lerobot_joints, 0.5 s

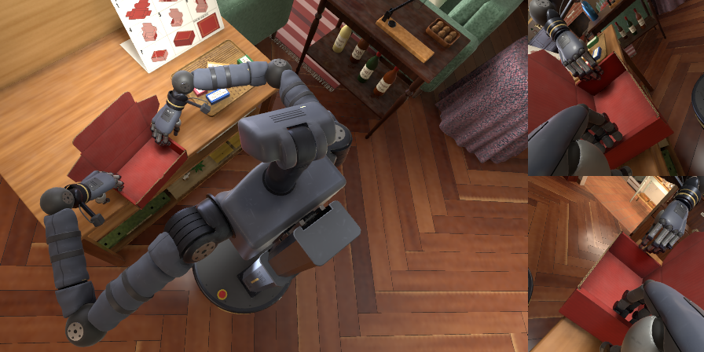R joints 76 16 -86 86 103 -61 -47, 461 77 863, 1 0 -100, -33 94 0, 35, tips 15 24 125, 21 69 126, 4 81 130, -13 69 121, -28 72 109. L joints -17 66 18 118 98 -75 -52, 375 339 874, 4 -2 -100, -35 94 -3, 35, tips 15 -24 125, 21 -74 126, 3 -74 126, -12 -70 122, -28 -72 109. Torso joints 644. Base. Camera -86 278 1917, 21 -34 -91, -59 -79 16
{"right_j1.pos": 76.0, "right_j2.pos": 16.2, "right_j3.pos": -86.2, "right_j4.pos": 85.7, "right_j5.pos": 102.7, "right_j6.pos": -61.4, "right_j7.pos": -47.0, "right_grip.pos": 37, "right_thumb_x.pos": 14.9, "right_thumb_y.pos": 24.4, "right_thumb_z.pos": 124.5, "right_index_x.pos": 20.9, "right_index_y.pos": 69.0, "right_index_z.pos": 125.8, "right_middle_x.pos": 3.7, "right_middle_y.pos": 80.7, "right_middle_z.pos": 129.6, "right_ring_x.pos": -12.5, "right_ring_y.pos": 69.4, "right_ring_z.pos": 121.5, "right_little_x.pos": -28.0, "right_little_y.pos": 72.1, "right_little_z.pos": 109.3, "left_j1.pos": -16.8, "left_j2.pos": 65.6, "left_j3.pos": 18.3, "left_j4.pos": 118.0, "left_j5.pos": 98.4, "left_j6.pos": -74.7, "left_j7.pos": -52.5, "left_grip.pos": 36, "left_thumb_x.pos": 14.6, "left_thumb_y.pos": -24.0, "left_thumb_z.pos": 124.7, "left_index_x.pos": 21.0, "left_index_y.pos": -74.0, "left_index_z.pos": 126.3, "left_middle_x.pos": 2.7, "left_middle_y.pos": -73.5, "left_middle_z.pos": 125.8, "left_ring_x.pos": -12.2, "left_ring_y.pos": -69.9, "left_ring_z.pos": 121.7, "left_little_x.pos": -27.8, "left_little_y.pos": -71.8, "left_little_z.pos": 109.4, "t1.pos": 643.9, "forward.pos": 0.0, "left.pos": 0.0, "turn_left.pos": 0.0}

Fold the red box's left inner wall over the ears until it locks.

{"right_j1.pos": 75.7, "right_j2.pos": 23.6, "right_j3.pos": -87.4, "right_j4.pos": 96.0, "right_j5.pos": 99.1, "right_j6.pos": -58.5, "right_j7.pos": -39.2, "right_grip.pos": 31, "right_thumb_x.pos": 14.9, "right_thumb_y.pos": 24.9, "right_thumb_z.pos": 123.8, "right_index_x.pos": 21.0, "right_index_y.pos": 68.8, "right_index_z.pos": 125.8, "right_middle_x.pos": 3.5, "right_middle_y.pos": 70.3, "right_middle_z.pos": 125.7, "right_ring_x.pos": -12.5, "right_ring_y.pos": 69.1, "right_ring_z.pos": 121.5, "right_little_x.pos": -28.0, "right_little_y.pos": 72.3, "right_little_z.pos": 109.4, "left_j1.pos": -9.9, "left_j2.pos": 65.8, "left_j3.pos": 8.3, "left_j4.pos": 119.5, "left_j5.pos": 96.7, "left_j6.pos": -75.2, "left_j7.pos": -51.8, "left_grip.pos": 33, "left_thumb_x.pos": 14.8, "left_thumb_y.pos": -24.6, "left_thumb_z.pos": 124.5, "left_index_x.pos": 20.9, "left_index_y.pos": -69.1, "left_index_z.pos": 125.5, "left_middle_x.pos": 5.3, "left_middle_y.pos": -71.3, "left_middle_z.pos": 128.8, "left_ring_x.pos": -12.2, "left_ring_y.pos": -69.7, "left_ring_z.pos": 121.8, "left_little_x.pos": -27.7, "left_little_y.pos": -72.0, "left_little_z.pos": 109.4, "t1.pos": 643.7, "forward.pos": 24.7, "left.pos": 0.9, "turn_left.pos": 4.3}
